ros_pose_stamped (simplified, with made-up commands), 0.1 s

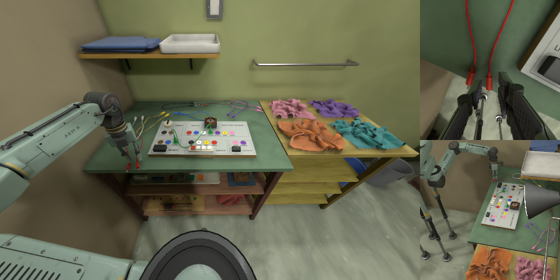R 671 233 55, -1 0 -100, 29 -96 0, 26. Base. Camera 237 -15 511, 72 -13 -69, -18 -98 0
pose: {position: {x: 0.6714, y: 0.2327, z: 0.0551}, orientation: {x: 0.989, y: 0.145, z: -0.006, w: 0.000}}
gripper: {position: 0.0262}
base: {forward: 0.0000, left: 0.0000, turn_left: 0.000}

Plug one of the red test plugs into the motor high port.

pose: {position: {x: 0.6719, y: 0.2331, z: 0.0516}, orientation: {x: 0.989, y: 0.145, z: -0.006, w: 0.000}}
gripper: {position: 0.0203}
